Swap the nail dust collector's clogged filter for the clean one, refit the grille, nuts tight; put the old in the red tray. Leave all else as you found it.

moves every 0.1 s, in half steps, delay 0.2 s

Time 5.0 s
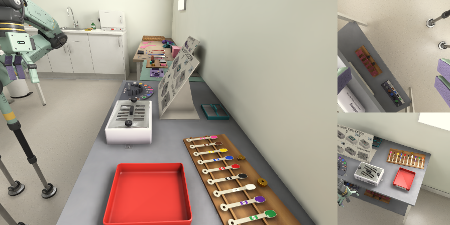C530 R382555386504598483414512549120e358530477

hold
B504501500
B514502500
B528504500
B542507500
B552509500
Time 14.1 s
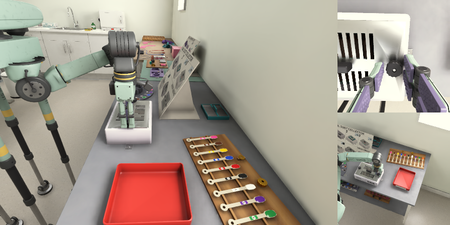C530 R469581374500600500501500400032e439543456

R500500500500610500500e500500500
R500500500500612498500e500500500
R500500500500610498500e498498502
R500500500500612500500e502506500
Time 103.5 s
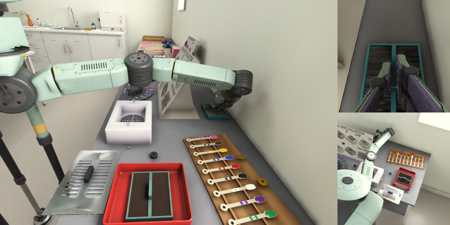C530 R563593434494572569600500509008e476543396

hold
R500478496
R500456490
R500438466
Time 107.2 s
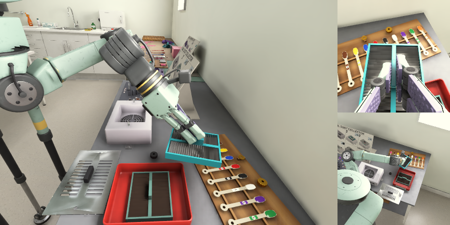C530 R519563334568572488483500401007e449527427

B482526501
B479531501
B476535500
B474538500
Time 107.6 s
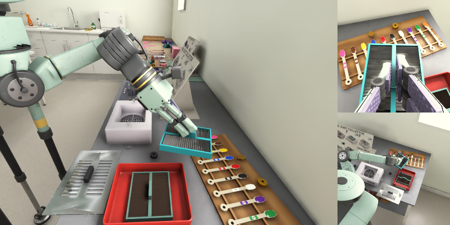C530 R514563343568572488483500401007e444527436

B473539501
B473539501
B473540500
B474537500
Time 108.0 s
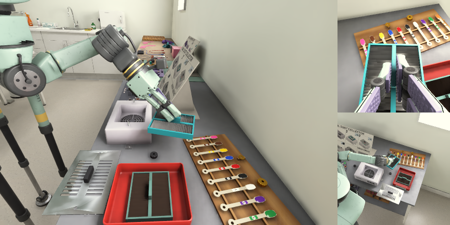C530 R505563361568572488483500401007e435527453

B476534500
B479530501
B484524501
B488518500
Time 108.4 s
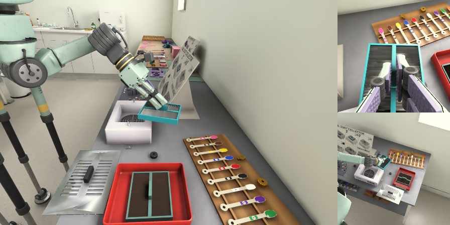C530 R495563378568572488483500401007e425527471

B492511500
B497505500
hold
hold
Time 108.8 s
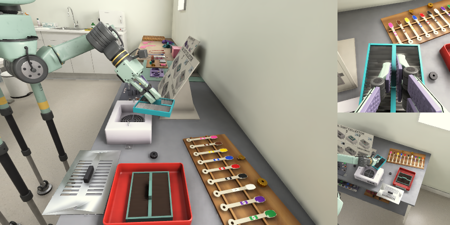C530 R490563387568572488483500401007e420527480

hold
hold
hold
R494500502500508500500
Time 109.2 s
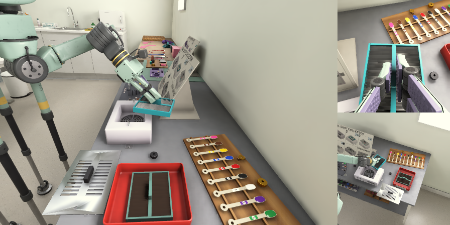C530 R490563387568572488484500401007e420527480

R488500504500518500500
R484500508500526500500
R480502510500532500500
R478504510500536500500
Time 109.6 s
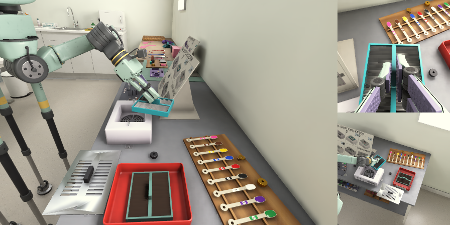C530 R488563388568572484477500403007e417529482

R478502510500536500500
R478502510500534500500
R476502510500536500500
R476504510500536500500
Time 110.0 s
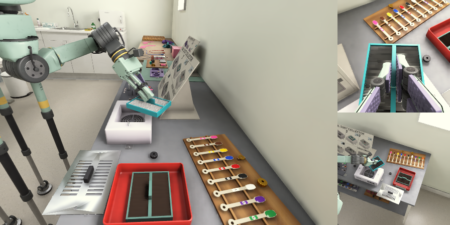C530 R484563390561572468453500412007e409537490

R478504510500536502500
R478504510498536500500
R476504510498536500500
R476506512500536500500
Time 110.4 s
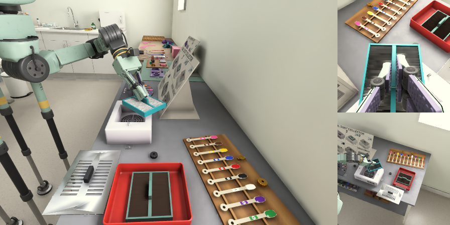C530 R479564392551572453432500427007e402545495

R476506510502536500500
R478508510500536500500
R478508510500536500500
R478510510500536500500
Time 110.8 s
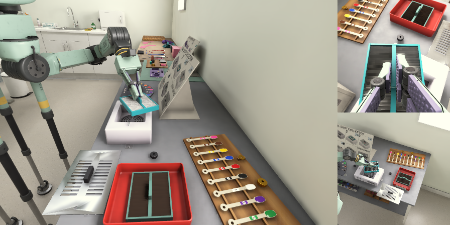C530 R474565395538572441416500445007e399555497

R480512508502534500500
R482516508502534500500
R486520506502532502500
R492524504500522502500
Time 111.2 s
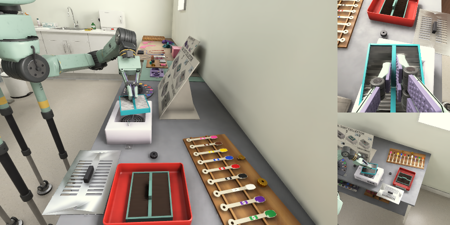C530 R469567397519572433404500473007e399562496

R498528502500512500500
R500518500
R500506500
hold
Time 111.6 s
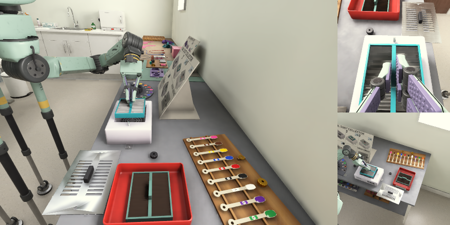C530 R467572398507572431401500490007e401567494

hold
R500512500
R500524500
R500528498
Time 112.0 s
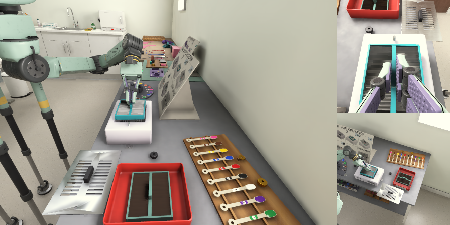C530 R467573398507572431401500490007e401568494

R500528498
R500528500
R500526500
R500526500
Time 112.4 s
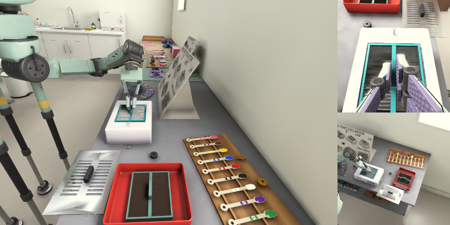C530 R467580398507572431401500490007e400571494

R500524502
R500514502
R500504500
hold
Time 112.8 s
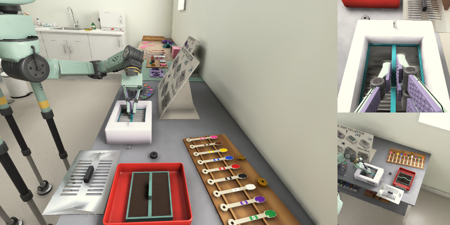C530 R467585398507572431401500490007e398574494

hold
R500502500502500500525
hold
hold
hold
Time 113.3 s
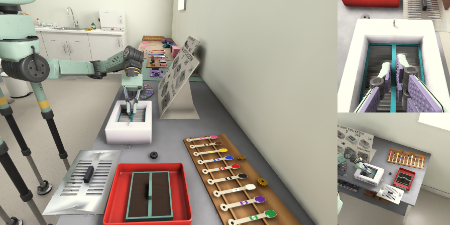C530 R467585398507572431401500490011e398575494

hold
hold
hold
hold
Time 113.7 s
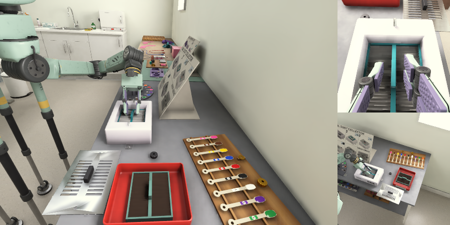C530 R467585398507572431401500490032e398574494

R500474500
R498450494
R490442466498502500503
R481448436498502500503
R475464412500502500503
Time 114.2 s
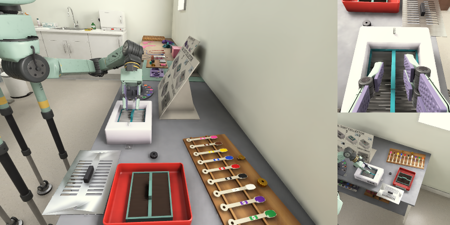C530 R467578397507572431401500490032e400571494

R473484400498502500500
R473498398
R471506400498502500500
R471512398
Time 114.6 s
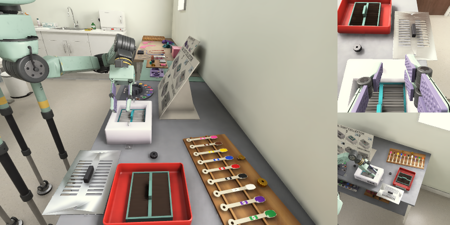C530 R461572377506572431400500491035e410564490

R471518396498502498500
R471524398
R471528402496502500500
R473536406
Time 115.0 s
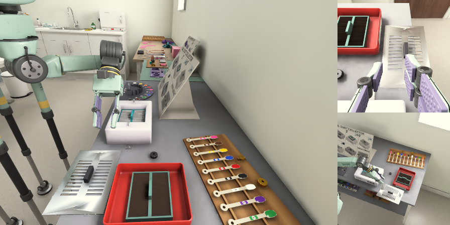C530 R455574358505572430400500493035e423559481

R477542418498502500500
R483544444
R492540468
R496524486
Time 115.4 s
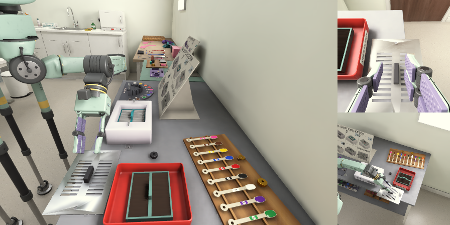C530 R449583336503571429400500495035e435558469

hold
hold
hold
R502516500
R500530500
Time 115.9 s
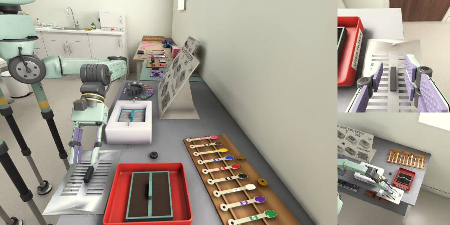C530 R448587334504570429400500494035e437560466

R500534500
R500532502
R500528502
R500524500
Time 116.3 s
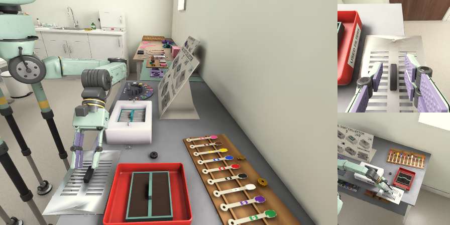C530 R448592334504570429400500495035e436562466

R500514500
hold
hold
hold
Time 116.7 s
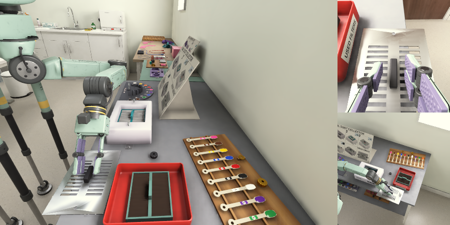C530 R448597334504570429400500494035e436565466

R500500500500502500465
hold
hold
hold
hold
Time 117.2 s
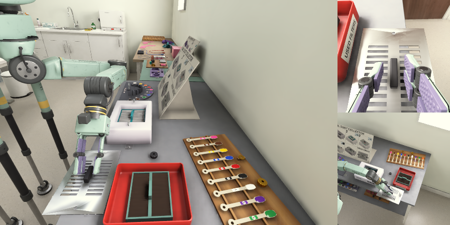C530 R448597334503570429400500495030e436565466

hold
hold
hold
hold
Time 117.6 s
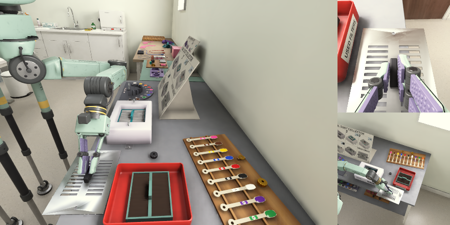C530 R448597334503570429400500495012e436565466

hold
hold
hold
R500476500
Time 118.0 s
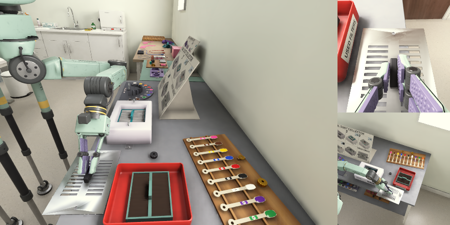C530 R448597334503570429400500495012e436565466

R500448500
R500420506
R504404518
R513406542498498498500
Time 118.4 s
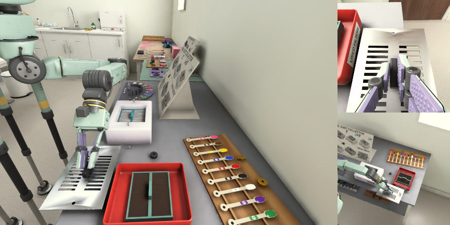C530 R448590334503571429400500495012e436562466

R521424566
R525444584498498500500e453508553
R529458594
R529470600500498500500
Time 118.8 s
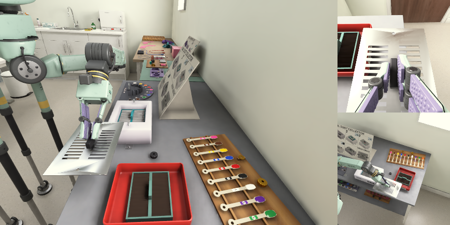C530 R451572345504570429400501494012e433554472

R531478604500498500500
R531486604
R531492604500498500500
R532500606
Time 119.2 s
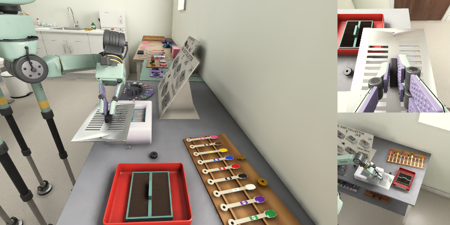C530 R458566366505570429400500493012e421558483

R529508602500498500500
R529516600
R525524588500498500500
R517532556
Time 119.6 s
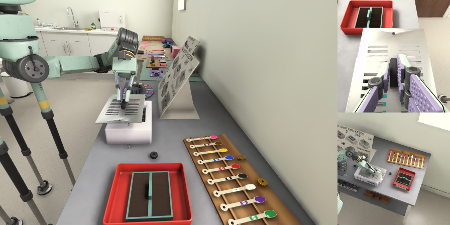C530 R463566386506570429400500492012e408565491

R506536524
R502524506
hold
hold
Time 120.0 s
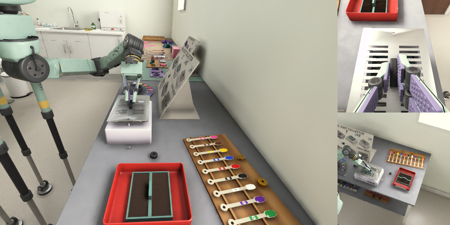C530 R467573398506570429400500492012e401571493

hold
R500500502
R500504502
R500508502
R498508500500498500500
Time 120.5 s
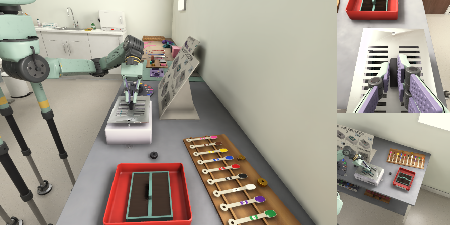C530 R467574398506570429400500492012e401571493

R498508500
R500510500
R500510500
R500510500
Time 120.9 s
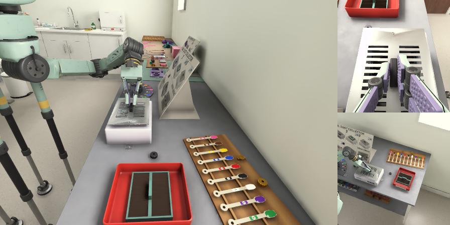C530 R467576398507570429400500491012e400573493

R500508502
R500508502
R500508500
R500506500
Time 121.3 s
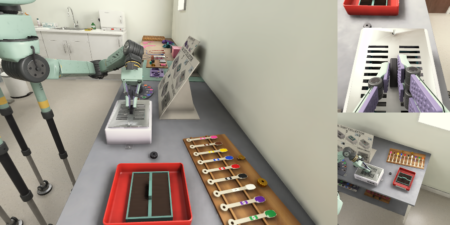C530 R467579398507570429400500491012e399574493

hold
hold
R500498500500500500500
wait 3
R500500500500500500528
hold
hold
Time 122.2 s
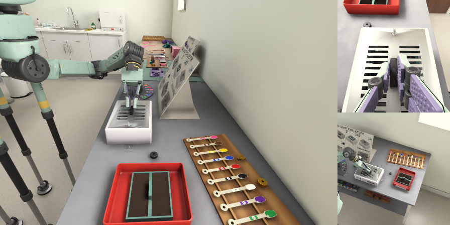C530 R467579398507570429400500491012e399575493

hold
hold
hold
hold
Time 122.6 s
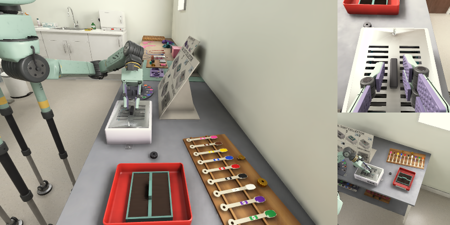C530 R467579398507570429400500491033e399575493

hold
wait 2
R500478500500494502500
R502456506502482508500
R504456530504452522500
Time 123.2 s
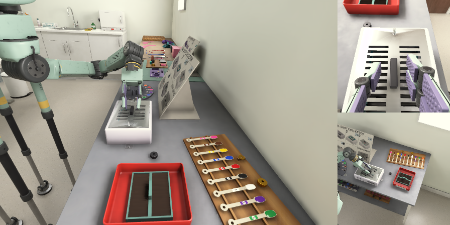C530 R467579398507570429401499490040e399575493

R511468556506420534500
R513480574507404540500
R513490576507402542500
R513500578507402542500
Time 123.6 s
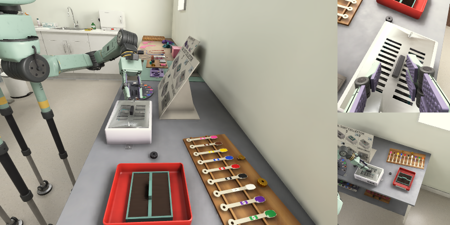C530 R469570407522576439416483449040e394563498

R513508578507402542500
R511516576509402542500
R509524572509404542500
R507534570509402542500
